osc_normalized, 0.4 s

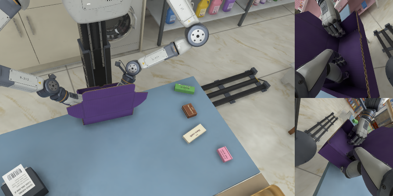R 269 -193 861, 17 -2 -98, 12 99 0, 4, tips 15 40 122, 21 59 124, 4 59 124, -12 60 120, -27 61 110. L 286 -10 840, 15 -1 -99, -33 94 -6, 23, tips 16 -29 124, 20 -65 125, 4 -67 126, -12 -68 121, -28 -70 109. Base. Camera 916 -237 1856, -49 31 -81, 42 90 9

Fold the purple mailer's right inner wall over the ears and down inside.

[0.000, 0.000, 0.000, 0.000, 0.000, 0.000, 1.00, -0.006, -0.045, 0.027, 0.002, 0.025, 0.013, -0.002, 0.008, 0.006, 0.000, 0.000, 0.000, 0.000, 0.000, 0.000, -0.019, -0.043, 0.185, -0.004, 0.000, -0.067, 0.09, -0.005, 0.014, 0.000, 0.004, -0.018, 0.000, 0.000, -0.007, 0.000, 0.000, -0.007, 0.000, 0.000, 0.000, 0.000, 0.000, 0.000, 0.000]
